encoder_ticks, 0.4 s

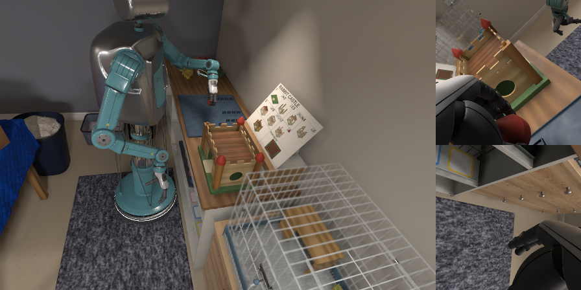R joints -21 22 -16 94 -15 -75 53, 156 -361 732, -53 -18 -83, 74 -57 -35, 96, tips 15 -12 123, 21 106 124, 4 106 125. L joints 28 41 -32 111 69 -76 -32, 402 168 1019, 0 0 -100, -30 95 0, 36, tips 15 -21 124, 21 -71 125, 3 -73 125. Torso joints 450. Base. Camera 354 -1120 1774, 9 75 -65, 99 1 15
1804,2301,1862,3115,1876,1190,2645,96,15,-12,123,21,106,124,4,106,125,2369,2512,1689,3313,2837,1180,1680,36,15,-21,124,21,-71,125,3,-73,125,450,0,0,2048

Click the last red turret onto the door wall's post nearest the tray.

1803,2301,1862,3115,1876,1191,2646,96,15,-12,123,21,106,124,4,106,125,2542,2320,1552,3208,2873,1068,1587,21,16,-41,119,20,-59,122,4,-65,123,450,0,0,2048
